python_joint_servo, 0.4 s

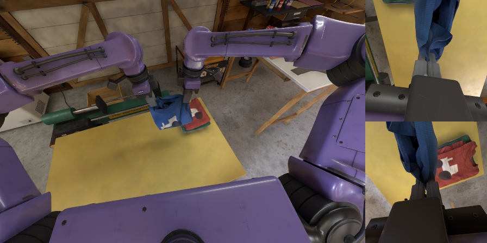R joints 132 30 60 103 -27 -85 -7, 466 -73 302, 0 13 -99, 100 -1 0, 8. L joints 116 35 79 103 -35 -98 5, 463 63 303, 0 -14 -99, -100 0 0, 5. Torso joints 781. Base. Head -8 58. Camera 119 -11 682, 53 -7 -85, -14 -99 0
right.servo_j([2.309, 0.529, 1.041, 1.796, -0.473, -1.484, -0.124])
right.gripper.move(0.008)
left.servo_j([2.028, 0.611, 1.371, 1.798, -0.609, -1.711, 0.091])
left.gripper.move(0.005)
torso.move(0.781)
base.move(0.000, 0.000, 0.000)
head.move(-0.139, 1.011)

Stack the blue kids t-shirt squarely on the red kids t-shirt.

right.servo_j([2.308, 0.521, 1.042, 1.792, -0.472, -1.482, -0.120])
right.gripper.move(0.007)
left.servo_j([2.028, 0.619, 1.369, 1.802, -0.610, -1.712, 0.087])
left.gripper.move(0.000)
base.move(0.000, 0.000, -0.072)
